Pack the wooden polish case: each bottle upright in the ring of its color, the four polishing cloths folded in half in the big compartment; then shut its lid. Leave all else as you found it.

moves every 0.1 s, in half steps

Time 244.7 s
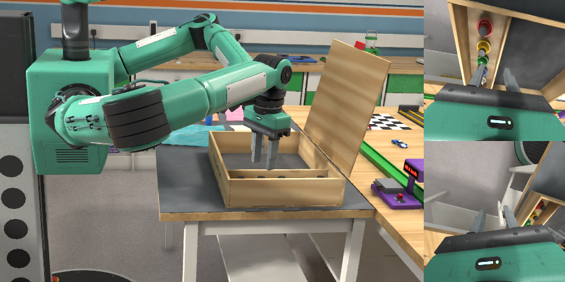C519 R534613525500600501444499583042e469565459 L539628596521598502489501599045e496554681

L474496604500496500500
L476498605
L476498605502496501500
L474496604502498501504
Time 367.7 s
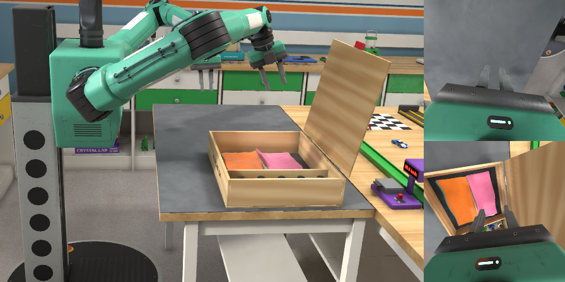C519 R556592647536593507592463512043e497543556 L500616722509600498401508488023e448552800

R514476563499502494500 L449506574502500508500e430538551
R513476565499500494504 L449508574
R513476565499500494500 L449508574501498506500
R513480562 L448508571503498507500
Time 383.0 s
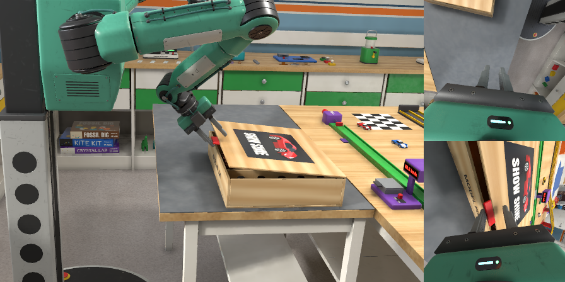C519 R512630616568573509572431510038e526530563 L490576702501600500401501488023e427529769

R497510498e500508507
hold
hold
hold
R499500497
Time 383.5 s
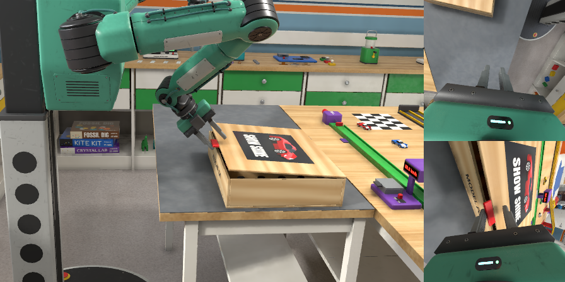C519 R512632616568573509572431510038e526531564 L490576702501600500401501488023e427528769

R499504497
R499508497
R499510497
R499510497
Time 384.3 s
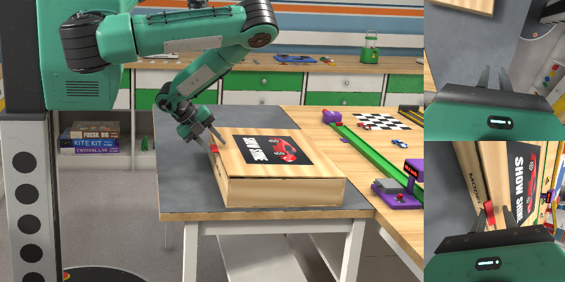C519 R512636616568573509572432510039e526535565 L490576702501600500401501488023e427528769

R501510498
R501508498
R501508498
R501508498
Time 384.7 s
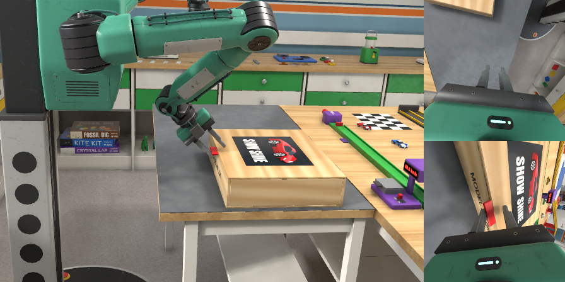C519 R512639616568573509572431510038e526537565 L490576702501600500401501488023e427528769

R501508498
R498508499
R497508498
R497508498
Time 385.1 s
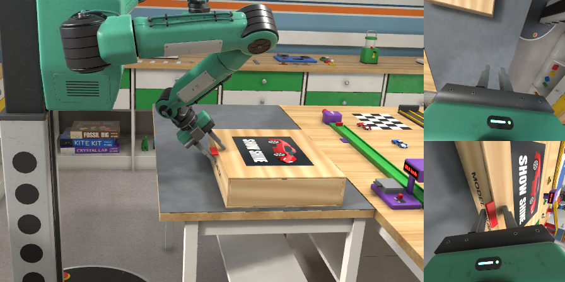C519 R512641616568573509572431510038e527539566 L490576702501600500401501488023e427528769

R499508497
R499508497
R499498497
hold
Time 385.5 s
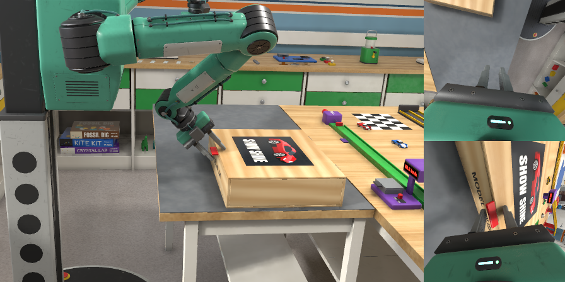C519 R512641616569572509572431510038e527540566 L490576702501600500401501488023e427528769

hold
hold
hold
hold
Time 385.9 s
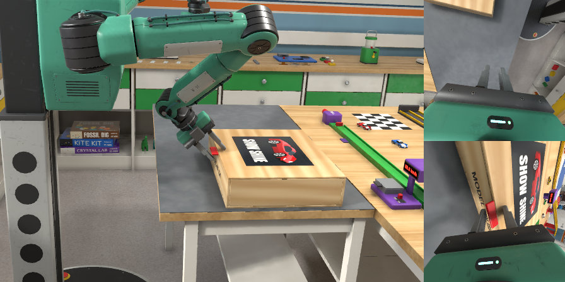C519 R512641616568573509572431510038e527540566 L490576702501600500401501488023e427528769

R492492497500500500506 L498498499500500500504
R484484495500500500516 L499498497500500500512
R477474495
R470466495501500503512 L498498496500500500513
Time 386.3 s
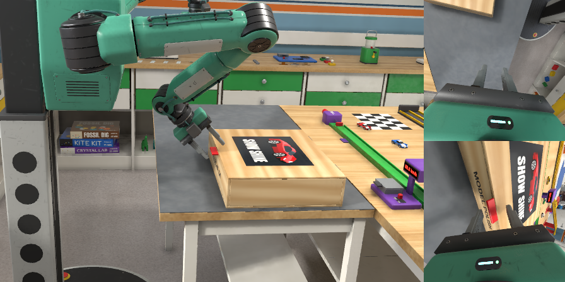C519 R509637616568573509572431510064e526538566 L491576702501600500401501488045e427528769

R468456494499500509500 L497498498
R468448494498500515509 L497498498500500500512
R473446495497500524500
R477446495496500528509e495438445 L498498496501500498513
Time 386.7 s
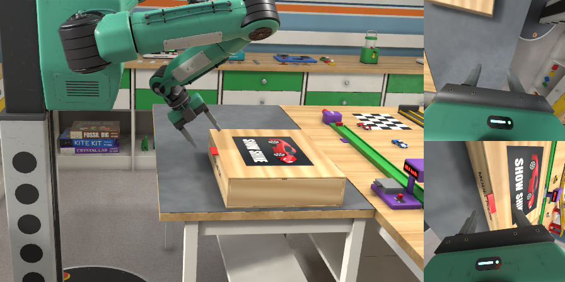C519 R503627615557582508581442511084e526530560 L490576702501600500401501488070e427529769

R480444494495500530500
R480444494494500532508 L498498499500500500512
R480444494496500533500 L498498499
R479442496496502533509 L499498497500500500513
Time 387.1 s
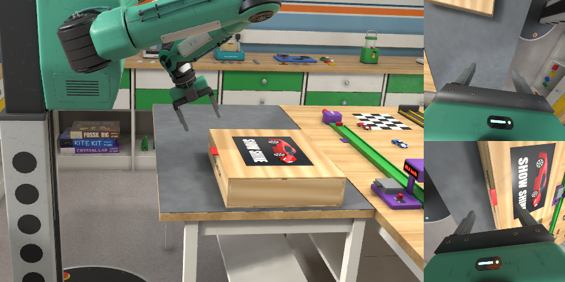C519 R499615615537593505592463512101e524518547 L490576702501600500401501488095e427528769

R479442496496500533500
R479444496495500530506 L497498498500500500509
R482450495496500526500
R484458495498500522503e489490469 L498498499500500500504
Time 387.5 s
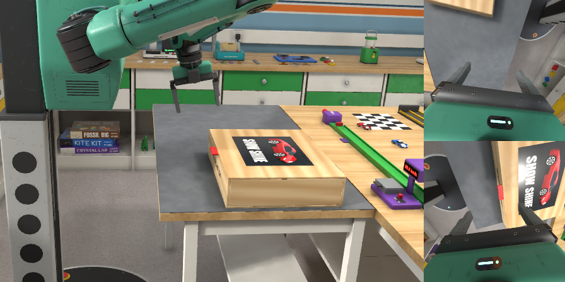C519 R495604614517599502598483512110e521513537 L490576702501600500401501488110e427529769

R489468495498500518500e492494476
R490478496499500513500e496498483
R495488497 L498496496
hold
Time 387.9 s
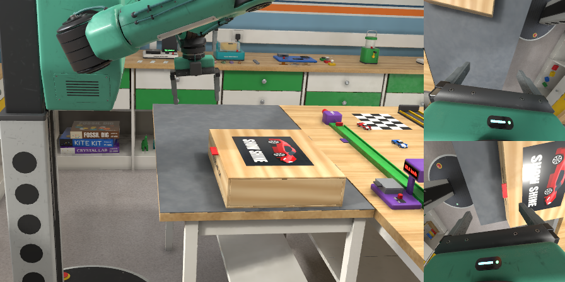C519 R493600614509600501599491512110e520512533 L490576702501600500401501488110e427529769

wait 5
R499500497
hold
hold
R497500498
hold
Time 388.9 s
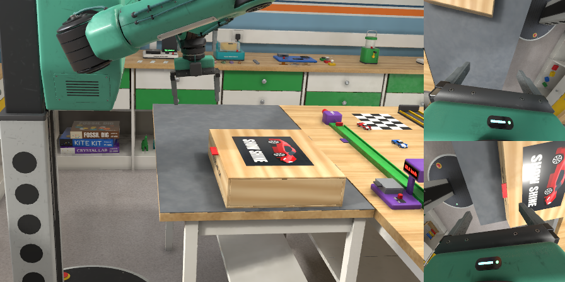C519 R493600614509600501599491512110e520512533 L490576702501600500401501488110e427529769

hold
hold
hold
hold
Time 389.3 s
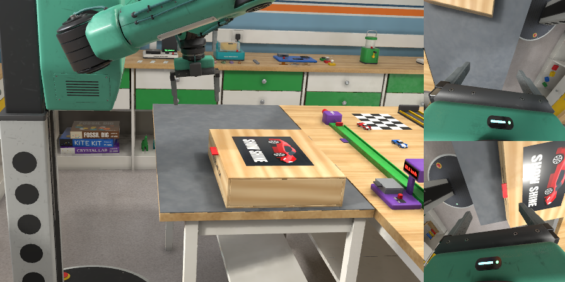C519 R493600614509600501599491512110e520512533 L490576702501600500401501488110e427529769

hold
hold
hold
hold
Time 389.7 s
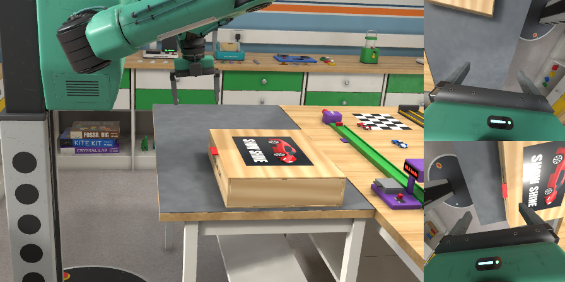C519 R493600614509600501599491512110e520512533 L490576702501600500401501488110e427529769

done
